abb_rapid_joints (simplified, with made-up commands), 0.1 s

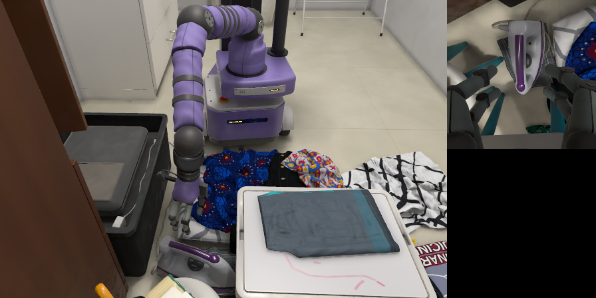R joints 36 67 27 68 -39 44 -153, 671 -253 258, 14 -10 -98, -89 42 -17, 64, tips 19 -40 147, 18 40 146, -18 40 146, -18 -40 146. Torso joints 16. Camera 1251 -199 1005, -76 6 -65, 10 100 -1
MoveAbsJ [36.0,66.5,27.3,68.4,-39.3,43.8,-153.0], v10, fine, tool0;
g_MoveTo 63.8;
Set_thumb [18.9,-40.2,146.5];
Set_index [18.4,39.7,146.2];
Set_middle [-18.4,40.0,146.4];
Set_ring [-18.4,-40.0,146.5];
Set_torso [15.6];

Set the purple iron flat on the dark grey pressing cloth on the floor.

MoveAbsJ [35.8,66.4,27.2,68.6,-39.3,43.8,-152.8], v20, fine, tool0;
g_MoveTo 64.3;
Set_thumb [18.9,-40.3,146.5];
Set_index [18.4,40.0,146.3];
Set_middle [-18.4,40.8,146.4];
